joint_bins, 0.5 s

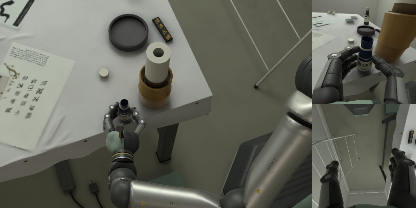R joints 129 -2 -120 75 -71 46 74, 559 23 1086, 0 0 -100, 0 100 0, 126, tips 0 -75 145, 23 74 147, 0 74 147, -23 74 147. L joints 139 143 -128 74 -64 40 100, 319 612 796, 91 -34 -26, -35 -94 0, 33, tips 0 28 145, 23 -17 147, 0 -23 146, -23 -25 147. Torso joints 691. Camera -210 783 2094, 37 -19 -91, -36 -93 5

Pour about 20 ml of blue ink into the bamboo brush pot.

128 128 128 128 128 128 128 255 128 128 128 128 128 128 128 128 128 128 128 128 123 131 143 148 127 121 136 37 128 128 128 128 128 128 128 128 128 128 128 128 128
